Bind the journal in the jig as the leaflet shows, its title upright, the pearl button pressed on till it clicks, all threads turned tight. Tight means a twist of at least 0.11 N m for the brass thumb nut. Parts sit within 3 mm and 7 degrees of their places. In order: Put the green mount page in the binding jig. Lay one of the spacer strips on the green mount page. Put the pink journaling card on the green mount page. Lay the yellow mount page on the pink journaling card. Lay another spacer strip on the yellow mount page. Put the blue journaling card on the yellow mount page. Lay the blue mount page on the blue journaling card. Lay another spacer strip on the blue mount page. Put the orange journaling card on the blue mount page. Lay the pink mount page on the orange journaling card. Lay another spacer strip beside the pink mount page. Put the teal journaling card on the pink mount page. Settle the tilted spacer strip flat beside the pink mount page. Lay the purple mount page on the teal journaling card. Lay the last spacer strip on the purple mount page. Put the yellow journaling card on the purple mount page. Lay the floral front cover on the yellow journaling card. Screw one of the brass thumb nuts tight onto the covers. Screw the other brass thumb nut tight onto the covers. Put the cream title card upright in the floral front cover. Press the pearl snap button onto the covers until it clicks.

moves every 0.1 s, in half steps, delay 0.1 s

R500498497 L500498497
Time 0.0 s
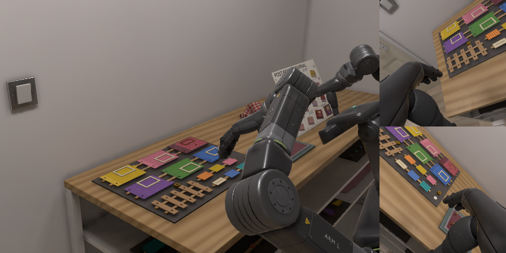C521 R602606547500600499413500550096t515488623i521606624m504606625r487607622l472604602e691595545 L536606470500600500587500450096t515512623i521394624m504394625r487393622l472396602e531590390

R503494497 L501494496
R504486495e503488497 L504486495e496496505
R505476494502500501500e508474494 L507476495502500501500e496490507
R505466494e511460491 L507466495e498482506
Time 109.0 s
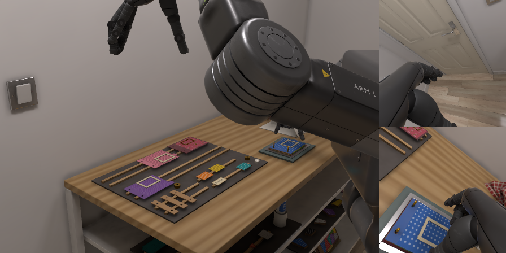C521 R595646613496600493423501563071t515487622i516603625m507544575r490540566l479539559e653604535 L482531424500600500600500492096t515512623i521394624m504394625r487393622l472396602e519528358

R470494471500488500500t500513502i499491501
R446494450501478498500t500514501i499488500
R426494430503470500500i500490497
R414494419503464500500i500491490
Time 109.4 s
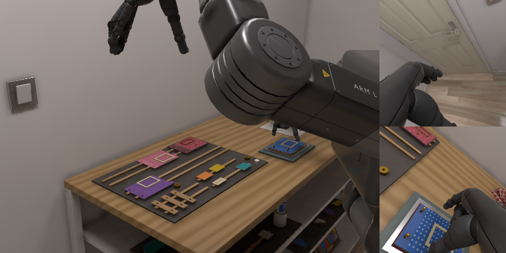C521 R585646604497600493414501551049t515503626i515589625m507544575r490540566l479539559e654604534 L482531424500600500600500492096t515512623i521394624m504394625r487393622l472396602e519528358

R412494418501462498500t500501497i501489483
R413496421500462500500t500506493i501490486
R412498418500462500500t501511484i502490492
R412498418502462501500t501510485i501497498
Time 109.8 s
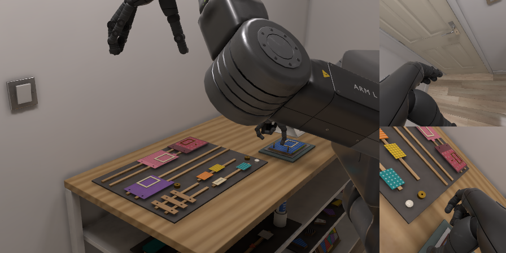C521 R570645589499600493404501530037t515508620i516577609m507544575r490540566l479539559e651605537 L482531424500600500600500492096t515512623i521394624m504394625r487393622l472396602e519528358

R412496418502464501500t501510489i501496499
R412496418502464501500t500504499i500499500
R414498419503462500500t499500501i500495499m500500498r500501498l500500499
R412498418502462501500t500501499i500498500m499500500r500501500l501500500
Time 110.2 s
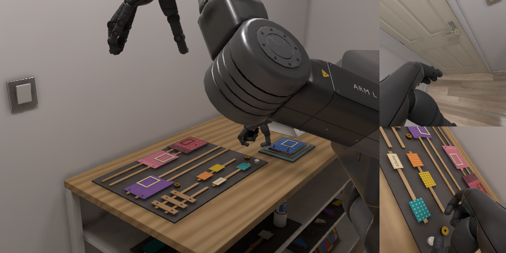C521 R552645572501600495400501503025t516519608i517572607m507544575r490540566l479539559e643605543 L482531424500600500600500492096t515512623i521394624m504394625r487393622l472396602e519528358

R412498418502464501500t500501498r500500501
R414498416502464501500t501502498m500500501l500500501
R415496418502462501500i500499500
R414496419500462503500t500503499i500497499m500500498r500500498l500500499
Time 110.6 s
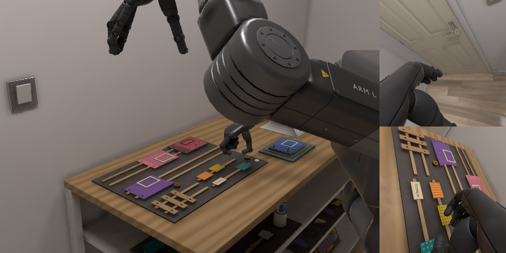C521 R534645555502600497403501476022t516520606i517570607m506544574r490540566l479539560e629604553 L482531424500600500600500492096t515512623i521394624m504394625r487393622l472396602e519528358

R414498419500464503500t500503500i500501500m500499500r499500500l501500500
R415498418500464503500i500499500m500500499r500500499l500500499
R415498418502464501500i499502501m500500501r500500501l500500501
R414506419500464503500
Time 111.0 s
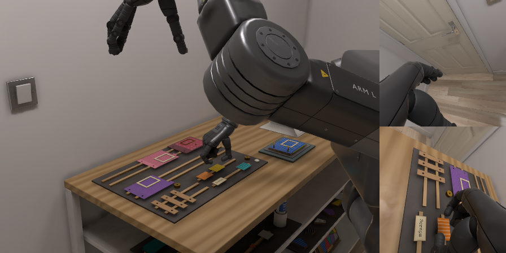C521 R514646536502600499415501448019t517523606i517569607m506543574r490540566l479539559e608603559 L482531424500600500600500492096t515512623i521394624m504394625r487393622l472396602e519528358

R415516421500464503500i500501500
R418528420500464503500
R426534427500468503500
R445530444500476503500
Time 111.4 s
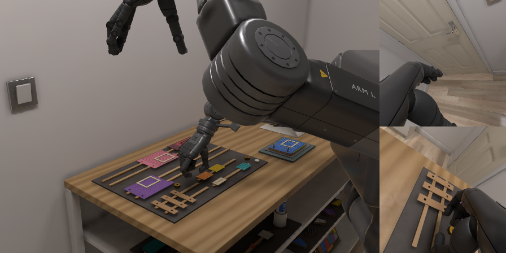C521 R499650522502600500429501430019t517523606i517570607m506543574r490540566l479539560e586611552 L481531424500600500600500492096t515512623i521394624m504394625r487393622l472396602e519528358

R464520463500484503500
R485508481500492503500
R497500492
hold
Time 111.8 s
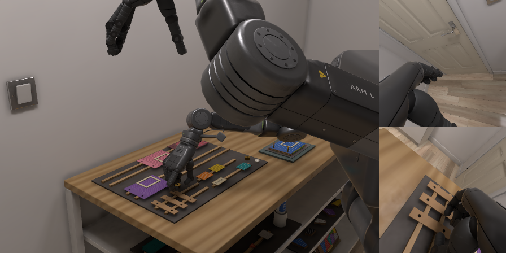C521 R492654515501600500437500423019t517523606i517570607m506543574r490540566l479539560e580613549 L481531424500600500600500492096t515512623i521394624m504394625r487393622l472396602e519528358

hold
hold
hold
hold
